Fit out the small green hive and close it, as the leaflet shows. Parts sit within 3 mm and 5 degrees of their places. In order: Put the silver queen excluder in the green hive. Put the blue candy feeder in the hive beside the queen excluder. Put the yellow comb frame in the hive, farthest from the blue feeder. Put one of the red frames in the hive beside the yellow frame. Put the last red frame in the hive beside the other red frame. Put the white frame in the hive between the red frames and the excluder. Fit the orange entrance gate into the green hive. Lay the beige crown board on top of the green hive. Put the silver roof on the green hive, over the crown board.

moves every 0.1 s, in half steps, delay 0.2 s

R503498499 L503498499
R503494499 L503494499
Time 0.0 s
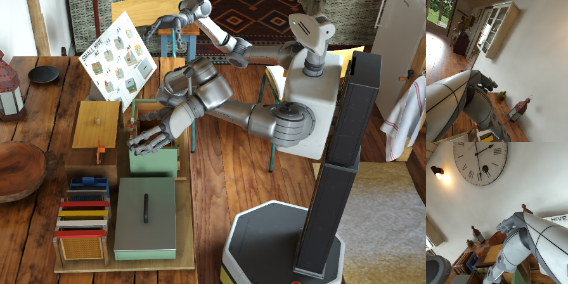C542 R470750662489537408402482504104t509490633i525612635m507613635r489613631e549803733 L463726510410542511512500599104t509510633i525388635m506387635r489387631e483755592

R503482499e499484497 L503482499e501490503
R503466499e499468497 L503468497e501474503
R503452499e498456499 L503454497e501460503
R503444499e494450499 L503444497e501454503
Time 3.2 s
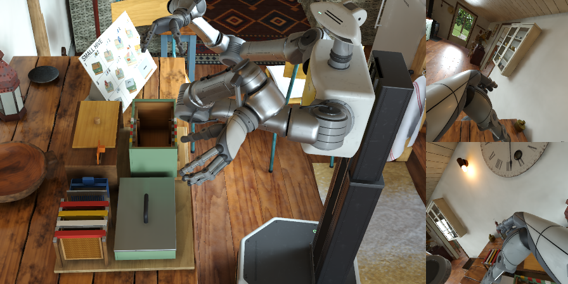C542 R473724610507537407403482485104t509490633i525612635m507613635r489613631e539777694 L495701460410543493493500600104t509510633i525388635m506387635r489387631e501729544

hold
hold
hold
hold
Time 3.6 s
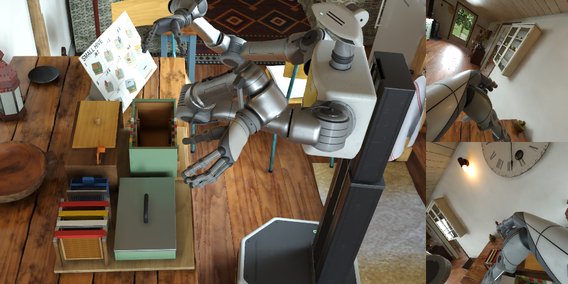C542 R474724610507537407403482486104t509490633i525612635m507613635r489613631e539777694 L496701459410543493493500600104t509510633i525388635m506387635r489387631e501729544

Li499500500m500504500
Li497500500m499525496r499517501
Li494500500m499554477r499546491
Li493500500m500556459r500565460
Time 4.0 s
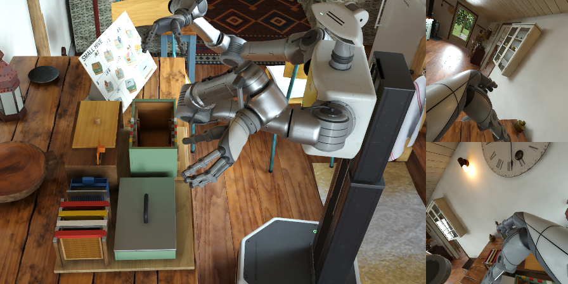C542 R474724610507537407403482486104t509490633i525612635m507613635r489613631e539777694 L496701459410542493493500600102t509510633i524387635m506396635r488391632e501729544

Lm501533455r501547443
Lm501512473r502519454
Lm501503489
Lm500501494r500500494
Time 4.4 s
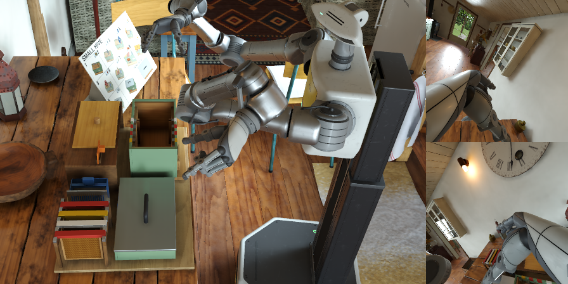C542 R474724610507537407403482486104t509490633i525612635m507613635r489613631e539777694 L496701459410543493493500600074t509510633i517389635m506451589r488456583e501729544

Lr500500498
L503496499m500500497
L504490495496500498500
L506482492492498498500e498508486
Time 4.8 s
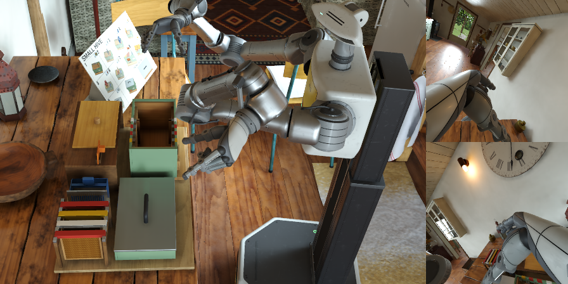C542 R474724610507537407403482486104t509490633i525612635m507613635r489613631e539777694 L496701459410543493493500600073t509510633i517389635m506453581r489456571e501729544

L508470486486498496500e495512473
L510460483481496493500e494510464
L511450481477496492500e494508455
L512442479472494489500e491512448
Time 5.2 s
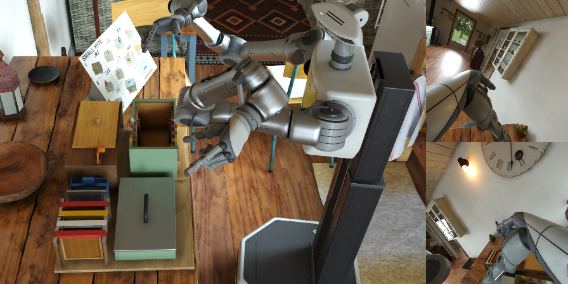C542 R474724610507537407403482486104t509490633i525612635m507613635r489613631e539777694 L497696457411544489492508599073t509510633i517389635m507453580r489456571e500729540

L514432480467492485500e495512438
L515426482463492481500e496512428
L513424486459490475500e498516418
L509422489454488470500e505518408
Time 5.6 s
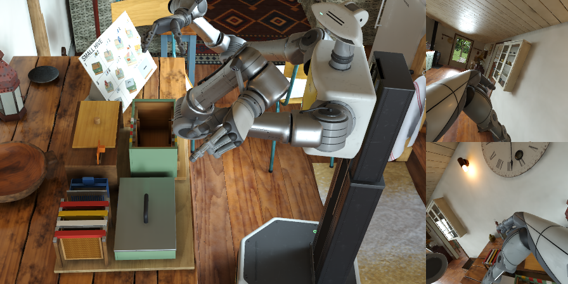C542 R474724610507537407403482486104t509490633i525612635m507613635r489613631e539777694 L499684452417550475489529595073t509510633i517389635m507453580r489456571e499730529

L503422493452484465500e509520403
Re499500497 L499424497450482460500e517516396
Re499498497 L492430498449480453500e525516388
L482442496448480450500e534518383
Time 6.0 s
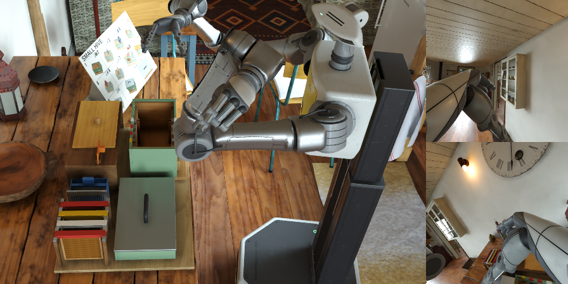C542 R474724610507537407403482486104t509490633i525612635m507613635r489613631e539777694 L501666449437556446492564576073t509510633i517389635m507453580r489456571e501732505

Re497500497 L467454489451486449500e545518378
Re497502497 L454468477454496451500e557514375
Re497500497 L443482465461510456500e568510375
L440496464471526463500e572506386
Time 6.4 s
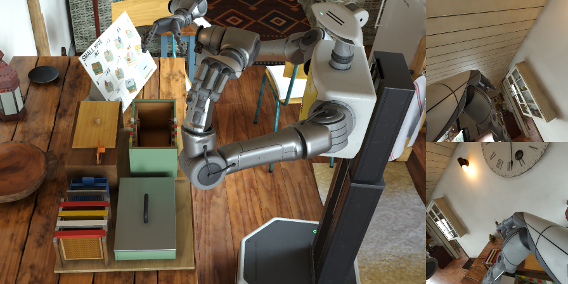C542 R474724610507537407403482486104t509490633i525612635m507613635r489613631e539777694 L495656446465552422514585550073t509510633i517389635m507453580r489456571e510733479

L443506470480536467500e575502398
L449516481487542470500e578498406
L454530490495544473500e587498410
L462552491505542476500e597500413
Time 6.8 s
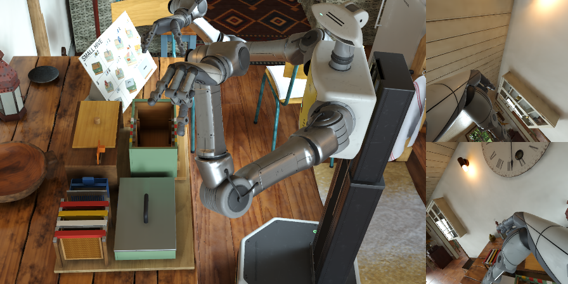C542 R474724609507537407403482485104t509490633i525612635m507613635r489613631e539777694 L482657439462548421544584530073t509510633i517389635m507453580r489456571e526733457

L475572487516532483500e609502416
L492578479524518496500e611506426
L505570476527506508500e602508441
L511558476527498517500e592506454
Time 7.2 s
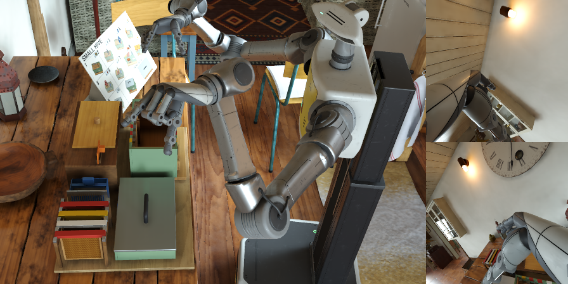C542 R474724609507537407403482485104t509490633i525612635m507613635r489613631e539777694 L476669437454558433560576525073t509510633i517389635m507453580r489456571e542732444

L513548482524494520500e583500463
L511542490521494521500e577490471
L510536498519494520500e570480477
L506536505520496518500e566472482
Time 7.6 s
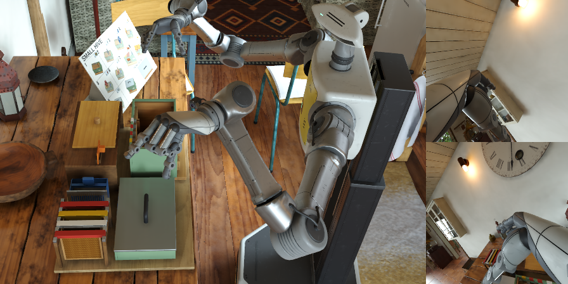C542 R474724609507537407403482485104t509490633i525612635m507613635r489613631e539777694 L477683432447563443548577541073t509510633i517389635m507453580r489456571e566733432

L503532512518498517500e559464487
L499532517518500515500e550460492
L495532524517502512500e545458494
L492534527517504512500e536458499
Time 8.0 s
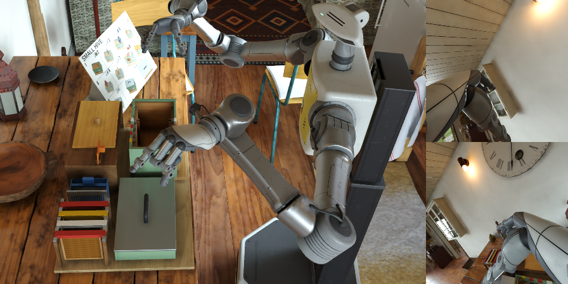C542 R474724609507537407403482485104t509490633i525612635m507613635r489613631e539777694 L477690433441563450538577551073t509510633i517389635m507453580r489456571e576729429

L490534531516504509500e528456502
L489534533516504507500e522454504
L491536533515504507500e517458506
L491536533515504507500e510462507
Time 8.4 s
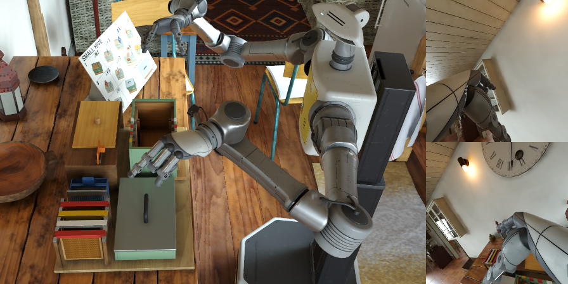C542 R474724609507537407403482485104t509490633i525612635m507613635r489613631e539777694 L474698440434563459533573560073t509510633i517389635m507453580r489456571e585719429

L489534533514506504500e506466507
L491532529514506502500e503468508
L492530527513504501500e500468509
L495526524511502501500e498470508
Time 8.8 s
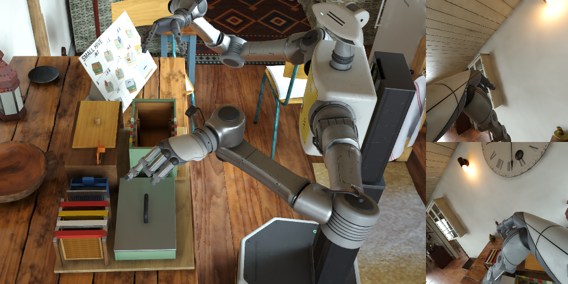C542 R474724609507537407403482485104t509490633i525612635m507613635r489613631e539777694 L471706446430564468533568566073t509510633i517389635m507453580r489456571e587713430

L496522522508502502500
L498518519506502501500
L499514513504502500500
L500508509504502500500
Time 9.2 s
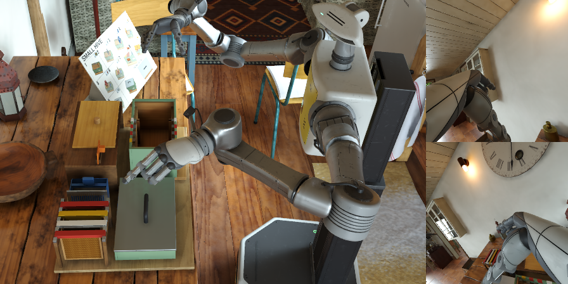C542 R474724609507537407403482485104t509490633i525612635m507613635r489613631e539777694 L470712451429566473533564569073t509510633i517389635m507453580r489456571e587709431

hold
hold
hold
hold
hold
